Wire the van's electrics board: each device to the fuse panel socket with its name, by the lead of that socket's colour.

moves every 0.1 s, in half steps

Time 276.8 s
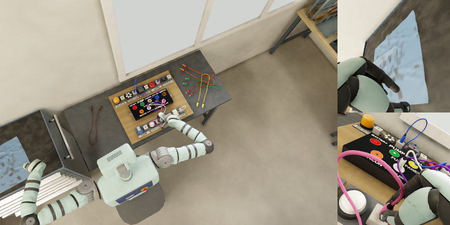C570 R517952395473595486456500590001t513530604i513548605m506538553e595897334 L323908296490597476593500463010t513476604i513444605m505464562e359849225

R507520495
R507522495
R507522495
R506522497
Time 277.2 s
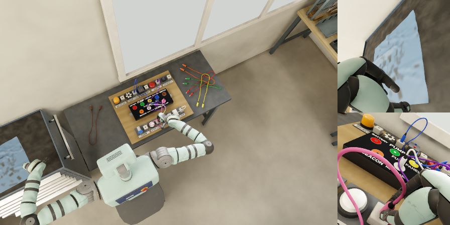C570 R517953395472595487456500590001t513531604i513549605m506538552e595898334 L323908296491597476593500463010t513476604i513444605m505464562e359849225

hold
R507516495
hold
hold
R506516497t504530484i507469482
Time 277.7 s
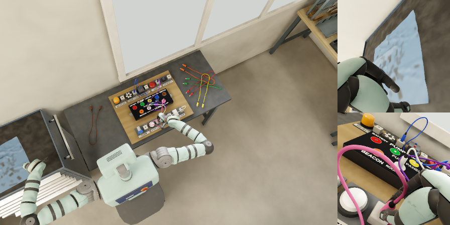C570 R517953395472595487456500590000t513531604i513550605m506538552e595898334 L322908296490597476593500463010t513476604i513444605m505464562e359849225

R504516498t504532483i507467481
R501516499
Ri507467480
R503512497
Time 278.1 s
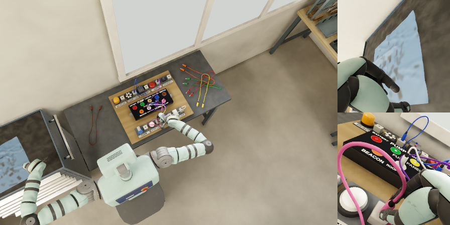C570 R517954396473595486456500590000t514531604i513549605m506538552e595899334 L323908296490597476593500463010t513476604i513444605m505464562e359849225

hold
R504514498
hold
hold
hold
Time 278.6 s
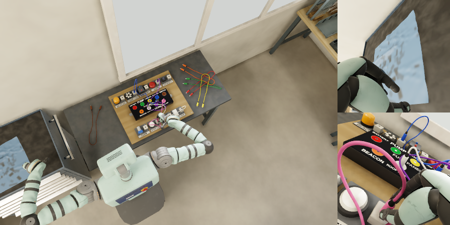C570 R517954396473595486456500590000t514531604i514549605m506538552e595899334 L323908296490597476593500463010t513476604i513444605m505464562e359849225

R503508497
R501504499
R503500500e500506497
R501496499
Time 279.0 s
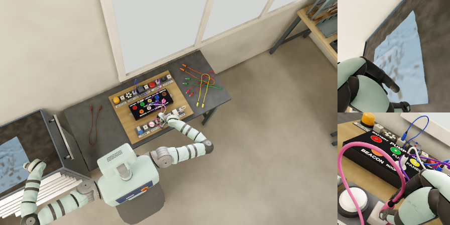C570 R517954396473595486456501590000t514531604i514549605m506538552e595899334 L323908296490597476593500463010t513476604i513444605m505464562e359849225

R501496499
hold
R501496499
hold
Ri507467481
Rt502524488i505475487m500500502
Rt500507497i501492497m500499506
Rt499494500i500505500
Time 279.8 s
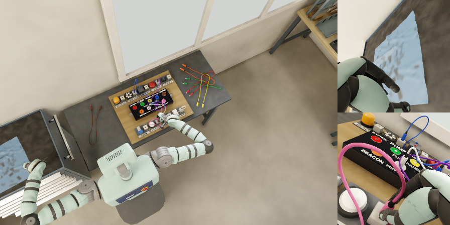C570 R517954396473595486456501590001t514530604i513550606m506538555e595899334 L323908296490597476593500463010t513476604i513444605m505464562e359849225

Rt499493500i500506500m499499507
Rt499493500i500506499
Ri499504500m500499503
Rt500498500i500501500m500500502
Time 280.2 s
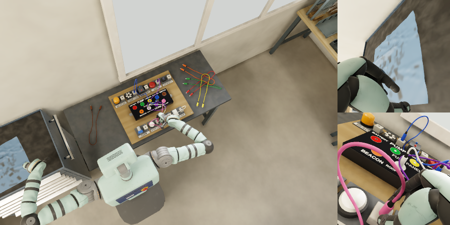C570 R517954396473595486456501590011t513523604i513556605m505536561e595899334 L323908296490597476593500463010t513476604i513444605m505464562e359849225

R501496499
R509484502t500501500i500499500
R516470506
R517446508
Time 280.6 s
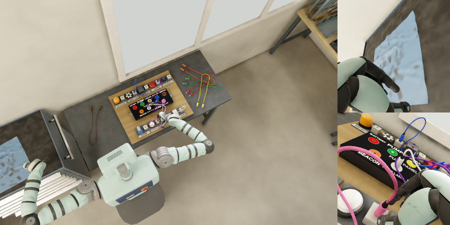C570 R518951396473595486456501590011t513523604i513556605m505536562e595896334 L323908296490597476593500463010t513476604i513444605m505464562e359849225

R517422508
R514410505
R509406502
R504412501
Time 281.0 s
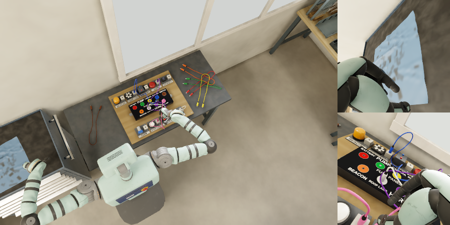C570 R521932398473595486456501590010t513523604i513556605m505536562e597886333 L323908296490597476593500463010t513476604i513444605m505464562e359849225

R503424500
R501444499
R501464499
R501482499
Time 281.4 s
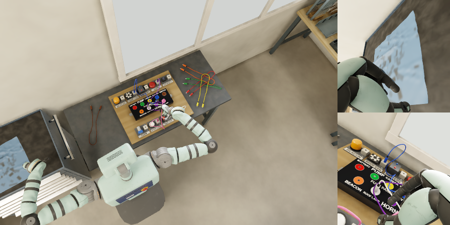C570 R522920398473595486456501590010t513523604i513556605m505536562e597883333 L323908296490597476593500463010t513476604i513444605m505464562e359849225

R501492499
hold
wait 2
R500498500
R502500507501502501500e499514504
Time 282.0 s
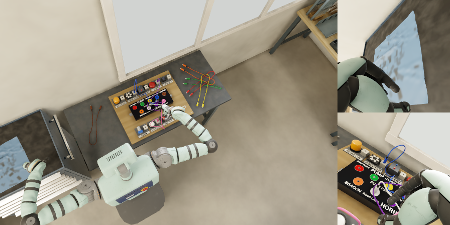C570 R522919399473595486456501590010t513523604i513556605m505536562e597882333 L323908296490597476593500463010t513476604i513444605m505464562e359849225

R504500514506502503500e497528506
R504502522507504504500e495532509
R504508531507504504500e492534512
R502510540507504504500e491546519
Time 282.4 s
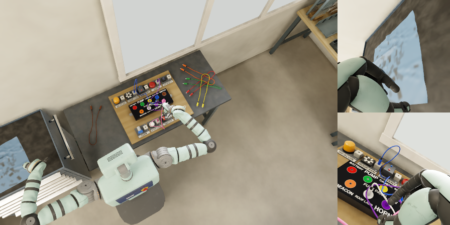C570 R522921404470595490458496591010t513523604i513556605m505536562e596889335 L323908296490597476593500463010t513476604i513444605m505464562e359849225

R495510544510504504500e484552526
R487516550510504504500e479562532
R476518554510502504500e469564543
R463524556510500504500e459568552
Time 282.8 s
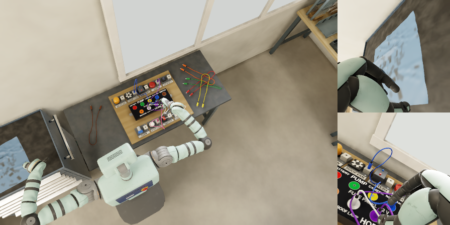C570 R519925416468595497460489591010t513523604i513556605m505536562e591902342 L323908296490597476593500463010t513476604i513444605m505464562e359849225

R445522561510496504500e449564562
R425520562511494502500e437562570
R407518558513490498500e424556577
R386514551514486494500e411544584
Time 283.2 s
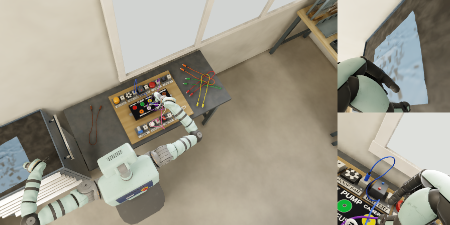C570 R503930430467594503455482588010t513523604i513556605m505536562e578915358 L323908296490597476593500463010t513476604i513444605m505464562e359849225

R369508543514482491500e399532584
R353502531515478487500e387520586
R341498518517474481500e377506582
R332494504522472476500e368492574
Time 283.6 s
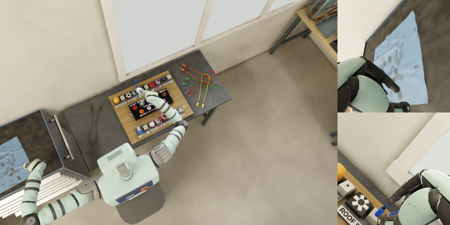C570 R472932438477597508439479577010t513523604i513556605m505536562e553919377 L323908296490597476593500463010t513476604i513444605m505464562e359849225

R328490487526468472500e361480563
R333488470528466466500e358470552
R342484457531468463500e360460538
R355478449536468463500e367452525
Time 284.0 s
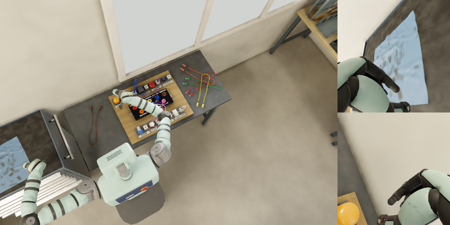C570 R435930434498597524418485556010t513523604i513556605m505536562e523912389 L323908296490597476593500464010t513476604i513444605m505464562e359849225

R374474445539470463500e379450512
R396470448539476466500e394450501
R416466456537480471500e411452494
R439468463531484477500e430460491
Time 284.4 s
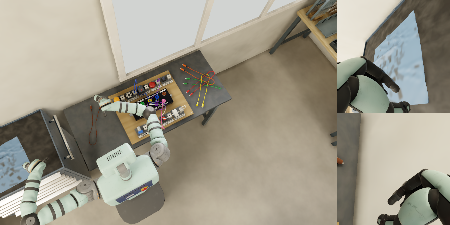C570 R411924425516584553407496536010t513523604i513556605m505536562e499901391 L322908296490597476593500464010t513476604i513444605m505464562e359849225

R458472472526488483500e449468491
R472478483519492488500e464478492
R487488491510496495500e481488494
R498494496503498500500
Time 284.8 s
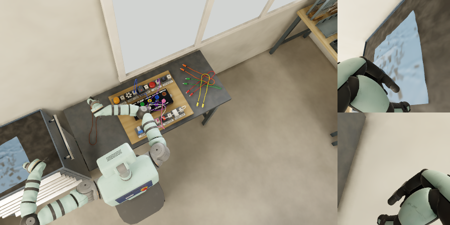C570 R404920421520573565404500530010t513523604i513556605m505536562e491896389 L323908296490597476593500463010t513476604i513444605m505464562e359849225

R504496498
hold
hold
hold
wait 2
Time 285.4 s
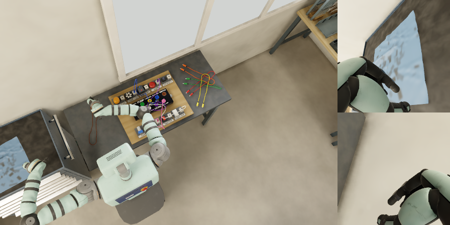C570 R404920421520573565404500529010t513523604i513556605m505536562e491896389 L323908296490597476593500463010t513476604i513444605m505464562e359849225

R506496500
hold
hold
R501512499
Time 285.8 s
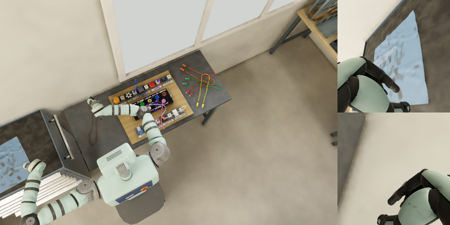C570 R404920421520573565404500529010t513523604i513556605m505536562e491896389 L323908296490597476593500463010t513476604i513444605m505464562e359849225

R501530499
R504554498
R504574498
R503584500
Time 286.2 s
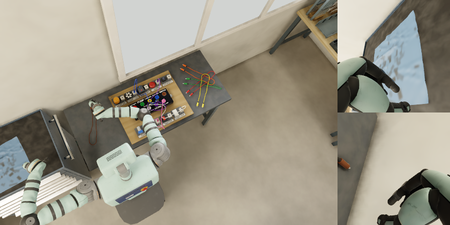C570 R404934421520573565404500529010t513523604i513556605m505536562e492902388 L323908296490597476593500463010t513476604i513444605m505464562e359849225

R501588499
R503580497
R503568497
R504548498e497516492
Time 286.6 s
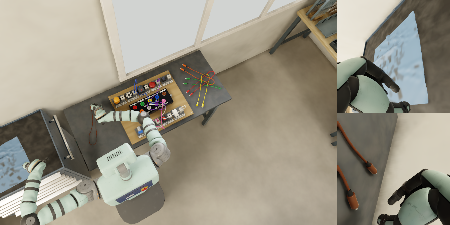C570 R404951421520573565404500529010t513523604i513556605m505536562e491910384 L323908296490597476593500463010t513476604i513444605m505464562e359849225

R504528498e497506497
R504514498
hold
hold
hold
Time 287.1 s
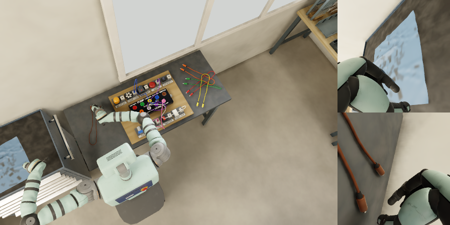C570 R404954421520573565404500529010t513523604i513556605m505536562e491911384 L323908296490597476593500463010t513476604i513444605m505464562e359849225

R501506499504498498500
R501520499507498498500
R503534497507498498500
R503542497507498498500
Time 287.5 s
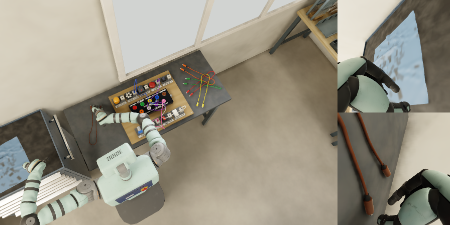C570 R404959421520570568404500528010t513523604i513556605m505536562e491914383 L323908296490597476593500463010t513476604i513444605m505464562e359849225

R503534497506498500500
R503522497
R501512499
R503506500
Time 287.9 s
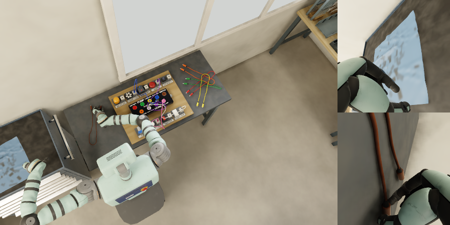C570 R404965421520568570404500527010t513523604i513556605m505536562e490917380 L323908296490597476593500463010t513476604i513444605m505464562e359849225

hold
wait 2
Rt500503500i500495500
hold
Rt501504500i501494500
